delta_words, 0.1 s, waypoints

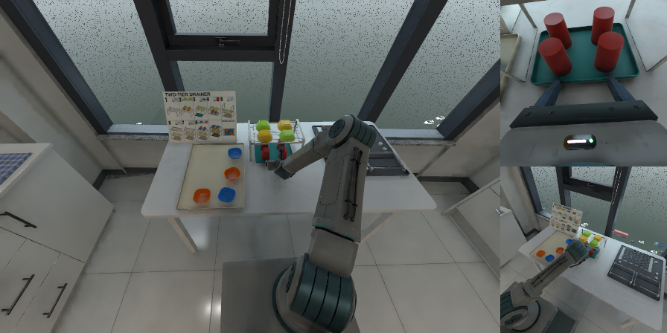R 141 771 714, -3 62 78, 100 0 4, 90. Base. Camera 791, 0 75 66, 100 0 0

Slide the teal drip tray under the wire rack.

R away 2 ccw 1 B500500500
